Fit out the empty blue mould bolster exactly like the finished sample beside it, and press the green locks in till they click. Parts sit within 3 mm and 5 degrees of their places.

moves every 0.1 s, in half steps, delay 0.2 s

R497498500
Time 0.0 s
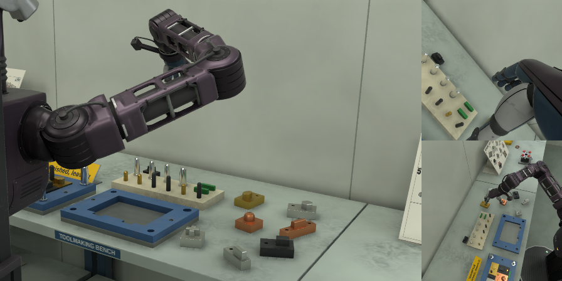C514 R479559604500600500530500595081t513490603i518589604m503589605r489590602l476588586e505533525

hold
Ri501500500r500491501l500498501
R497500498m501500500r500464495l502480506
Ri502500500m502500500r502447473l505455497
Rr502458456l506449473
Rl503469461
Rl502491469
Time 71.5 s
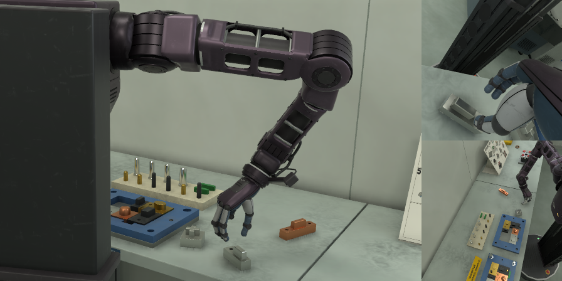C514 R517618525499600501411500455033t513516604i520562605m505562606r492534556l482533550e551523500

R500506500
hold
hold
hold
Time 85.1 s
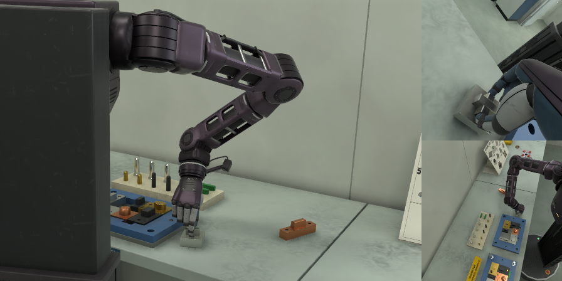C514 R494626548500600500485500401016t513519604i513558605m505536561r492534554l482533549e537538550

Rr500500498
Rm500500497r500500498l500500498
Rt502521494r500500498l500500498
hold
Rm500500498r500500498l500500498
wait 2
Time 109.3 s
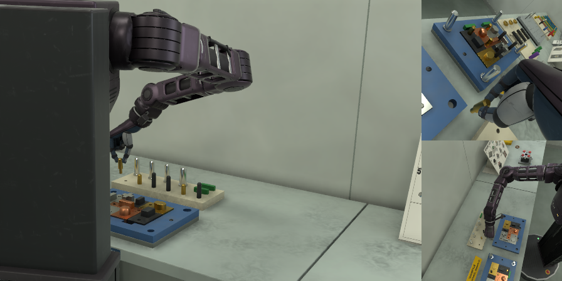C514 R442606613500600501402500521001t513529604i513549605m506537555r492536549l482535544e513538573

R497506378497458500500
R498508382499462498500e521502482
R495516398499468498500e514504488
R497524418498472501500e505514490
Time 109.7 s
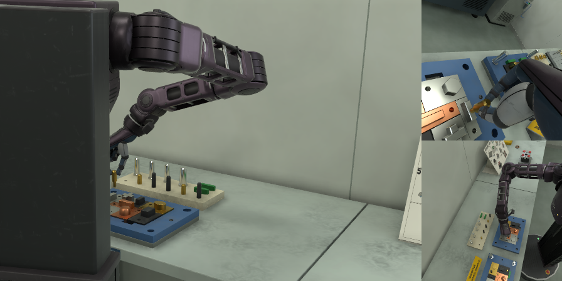C514 R442607587500600501400500492002t513529604i513549605m506538553r492536548l482535543e521538568

R498528446498482501500
R498528473499490498500
R497522487
R496514495
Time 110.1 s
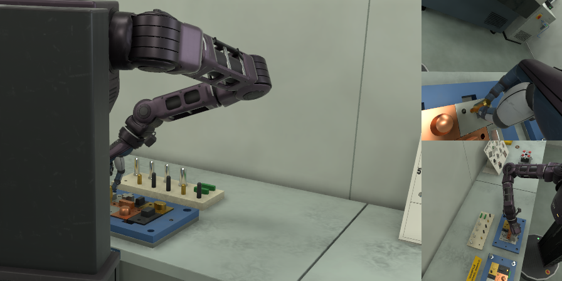C514 R442612573500600501403500476002t513529604i513549605m506538553r492536548l482535543e523541565

R497506500
R499502498
hold
hold
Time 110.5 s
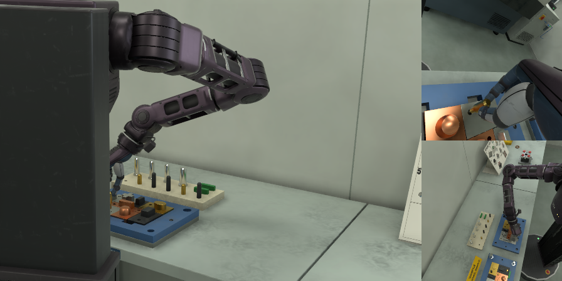C514 R442614572501600500403501475002t513529604i513549605m506538553r492536548l482535543e522543565

R497500500498500501500
R500502503495500504500
R500506506492500507500
R498506504
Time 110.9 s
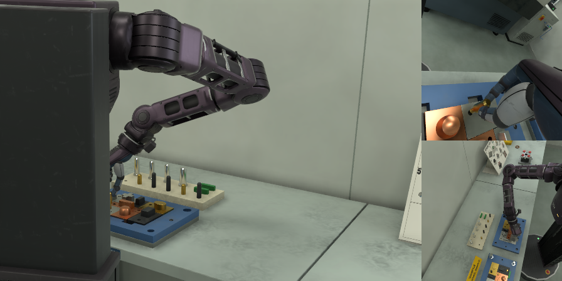C514 R442614572500600499403500474002t513529604i513549605m506538553r492536548l482535543e522543565

R498506501
R497506500500500500500
R499508498
R499510498
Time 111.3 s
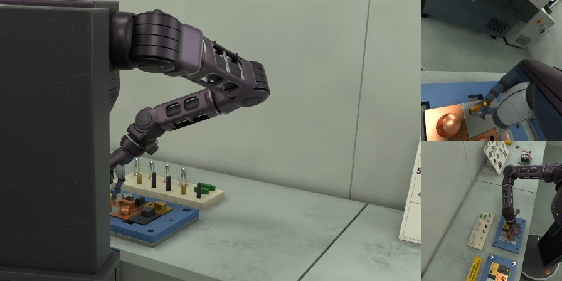C514 R442616573497600496403496475002t513529604i513549605m506538553r492536548l482535543e522544565

R499510498
R497510500
R497510500
R497510500
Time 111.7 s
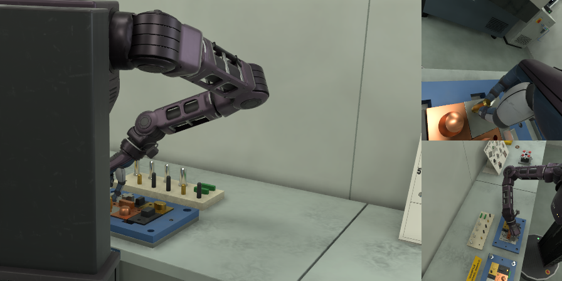C514 R442618573497600496403496475002t513529604i513549605m506538553r492536548l482535543e521545564

R499508498
R499504498
R499502498
hold
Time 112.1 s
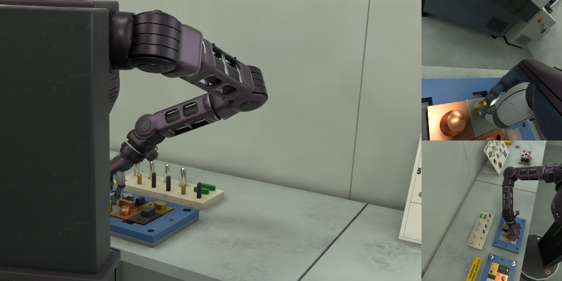C514 R442620573497600496403496475002t513529604i513549605m506538553r492536548l482535543e521547564

hold
Rt501504499i501496499
R499498498t500501500i500500501
Rt500498500i500502500
R498496501t500496500i500504500
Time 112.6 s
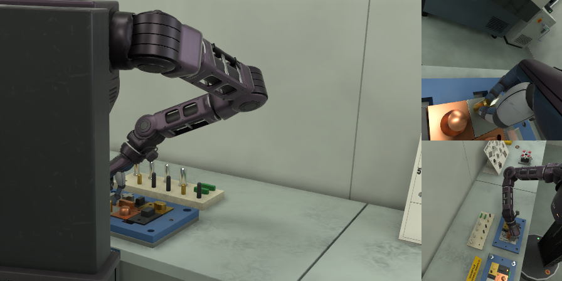C514 R442620573497600496403496475002t513529604i514549605m506538553r492536548l482535543e521547564

R498490504500502500500t500495500i500504499
R501482513500506500500m500500501r500500501l500500501
R505480539503514497500t500497500i499503500m500499504r500500503l500499503
R510482566505524496500t500498500m500500505r500500503e501478510
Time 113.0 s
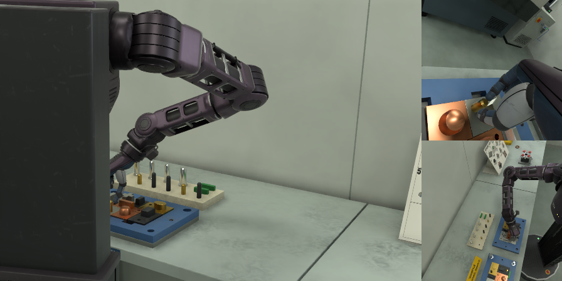C514 R442619573497600496403496476009t513525604i513553605m506538553r492536548l482535543e521546564

R512488593505534496500i500502501r500498505l501498504e495480512
R517494613505540496500m500499505l500500502e489486515
R520500623503546497500i500501500r500500502l500500501
R523500629502548499500r500500502l500499502
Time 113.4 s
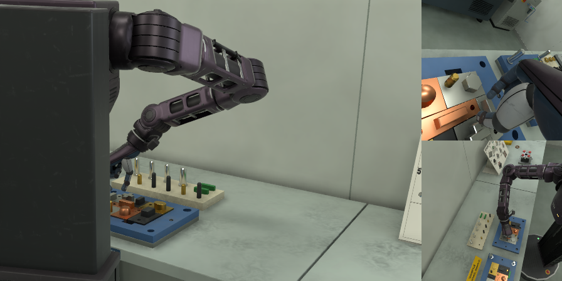C514 R445615589499600499400499495012t513522604i513557605m506538558r492535552l482533547e521543566

R521500628502548499500t500499500m500500502
R520502626502546499500
R519510616502542499500e453510525
R515516599502536499500e449514524
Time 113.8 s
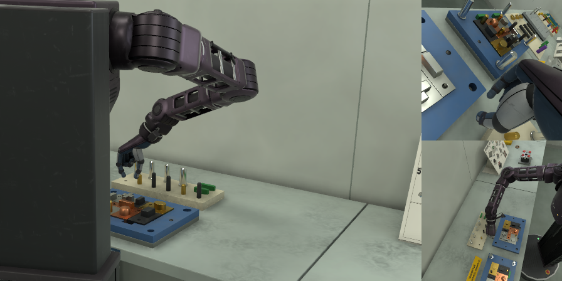C514 R450616616500600499404500529012t513522604i513557605m506536562r492534555l482532549e516543569

R509524564503524500500e458516516
R504530531503514500500e471522504
R502526509
R500516500
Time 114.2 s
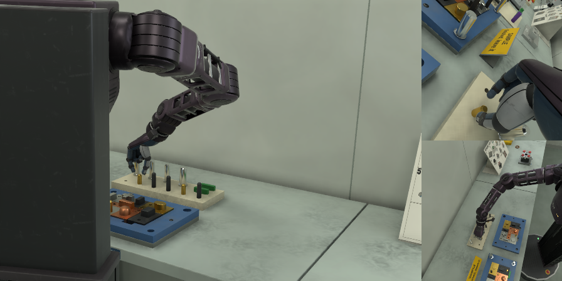C514 R453620634499600499413500549013t513522604i513557605m506536563r492534555l482532550e506546574

R497508500
R497502500
hold
hold
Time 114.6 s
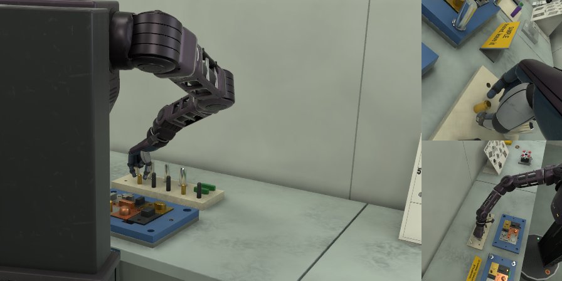C514 R453623635500600500414500550013t513522604i513557605m506536563r492534555l482532550e504549574

R499500498t500504500i500496500
R497500497
R497500497t500504500i500496500
Rt500503500i500496500
Rt500503500i500496500
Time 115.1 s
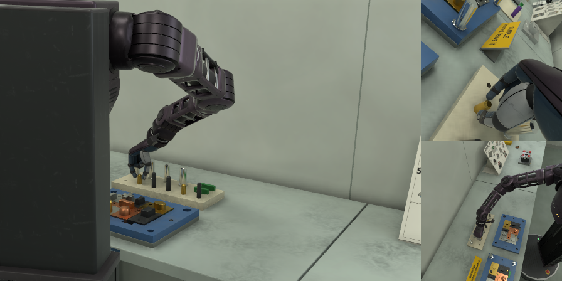C514 R453623635500600500414500550008t513525604i513554605m506536563r492534555l482532550e504549574

Rt500503500i500496500
Rt500503500i501495500
Rt500499500i500499500
Rt500504499i501495498m500500499
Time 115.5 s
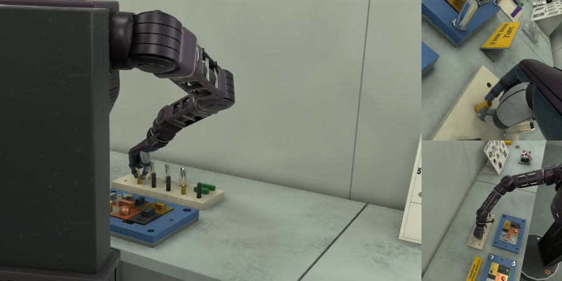C514 R453623635500600500414500550003t513527604i513550606m506536563r492534555l482532550e504549574

Rt501509497i501492496m500500497r500500497l501501498
Ri501493497
R499496498i501493498m500500497
R499488498t501507498i501494498m500500497r500500498l500500498
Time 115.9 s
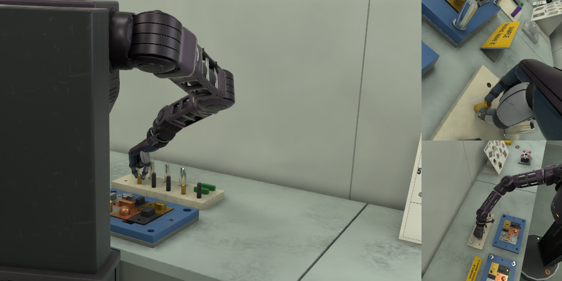C514 R453623635500600500414500550002t513528604i513548605m506537561r492534553l482533548e504549574

R497476497t500504499i500496499r500500498
R498458494500498500500t500503499m500500497l500500498
R498442486500496500500r499501499l500501499
R503438458500484500500m500500499
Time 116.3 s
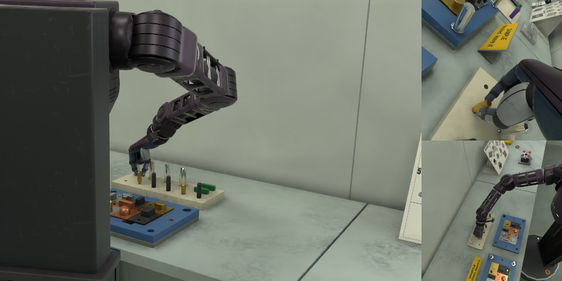C514 R453620634500600500414500550002t513528604i513549605m506537558r492534551l482533546e505548574

R506442425499472498500e562458477
R509462399499462498500t501505499i501496499e563468469
R509482383500456500500t501506499i501495499e561484460
R509496377498452501500t501507498i501494498r500500499e555494457
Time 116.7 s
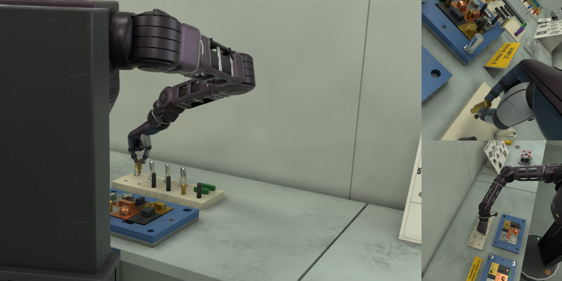C514 R454608624500600501407500538003t513528604i513549605m506537556r491535550l482534545e515539572

R511500376497452500500t501507498i501493498m500500499l500500499
R511502376497452500500t501508498i501492497m500501498r500501498l500501498
R511506379497454500500m500500498
R509514391497458500500i501492497m500501498r500501498
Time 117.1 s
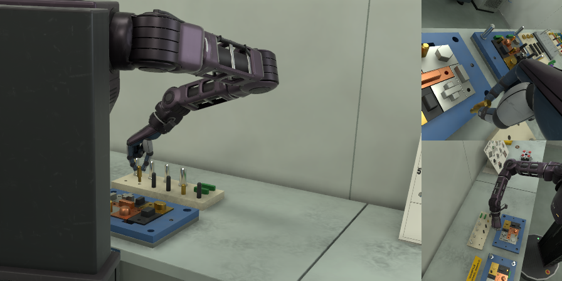C514 R457607599500600501400500505002t513529604i513549605m506537556r491535549l482534545e527537563

R506522413499466498500l500500499e516506478
R502528442500478500500e506506489
R501528470498488501500e500512494
R499522487t501506499i501495499
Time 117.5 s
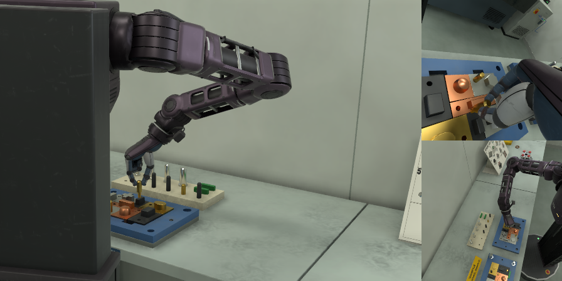C514 R459610578500600501403501478002t513528604i513549605m506538553r491536547l481535543e533538556

R499514496499498498500t500504499i500497499m500499501r500500501l501499501
R499508498m500499502r500499502l501499502
Rm500499503r500499503
Rl500500502
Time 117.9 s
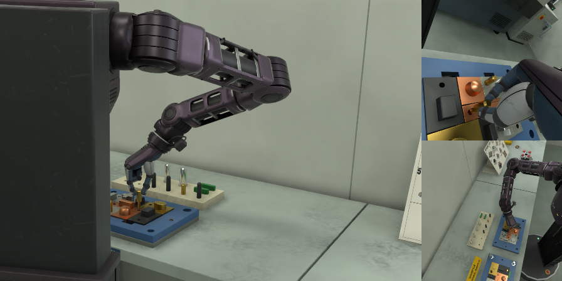C514 R460614576500600500403500474003t513528604i513549605m506538554r491536548l482534543e532540556

hold
hold
R496502501
R496504501498500501500
R496504501
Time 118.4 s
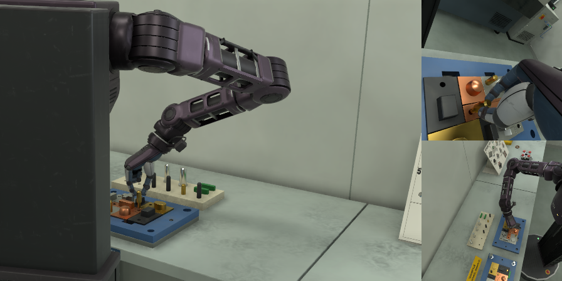C514 R460614576500600500403500474002t513528604i513550605m506537556r492535550l482534546e532540556

R498504501
R500508500
R499510498
R499510498
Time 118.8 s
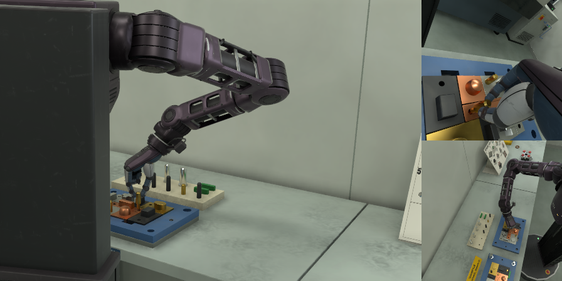C514 R459616576500600499403499474002t513528604i513550605m506537556r492535550l482534546e532541556

R497510500
R497510500
R499508498
R499508498
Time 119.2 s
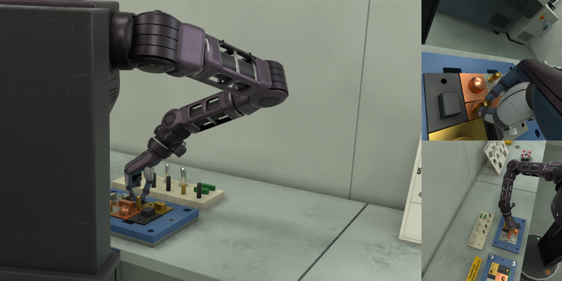C514 R459618576500600499403499474002t513528604i513550605m506537556r492535550l482534546e531542556

R497508500
R497506500
hold
hold
